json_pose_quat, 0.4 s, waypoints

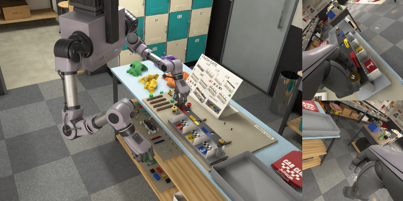R 481 -330 324, 0 0 -100, 100 0 0, 43, tips 15 18 124, 23 76 125, 5 76 125, -11 40 65, -27 38 59. L 346 350 166, 0 -1 -100, -86 52 -1, 21, tips 15 -29 123, 22 -64 125, 5 -65 125, -12 -43 56, -28 -40 51. Base. Camera 907 -1070 1203, -39 73 -57, 87 50 4
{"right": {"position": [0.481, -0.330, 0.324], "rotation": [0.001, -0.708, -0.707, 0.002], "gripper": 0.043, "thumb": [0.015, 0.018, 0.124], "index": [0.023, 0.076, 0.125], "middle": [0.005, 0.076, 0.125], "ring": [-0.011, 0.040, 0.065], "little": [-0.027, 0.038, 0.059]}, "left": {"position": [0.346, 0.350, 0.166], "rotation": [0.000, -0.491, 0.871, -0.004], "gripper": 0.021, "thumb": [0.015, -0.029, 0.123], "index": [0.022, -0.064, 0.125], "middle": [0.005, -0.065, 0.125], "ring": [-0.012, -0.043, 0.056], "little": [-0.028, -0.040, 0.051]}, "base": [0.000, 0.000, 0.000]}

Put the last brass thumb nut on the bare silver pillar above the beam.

{"right": {"position": [0.481, -0.331, 0.324], "rotation": [0.001, -0.709, -0.705, 0.000], "ring": [-0.012, 0.040, 0.065]}, "left": {"position": [0.345, 0.352, 0.166], "rotation": [-0.009, -0.057, 0.998, -0.006], "gripper": 0.005, "thumb": [0.017, -0.052, 0.116], "index": [0.021, -0.051, 0.121], "middle": [0.005, -0.054, 0.121], "ring": [-0.012, -0.042, 0.056], "little": [-0.027, -0.040, 0.051]}}
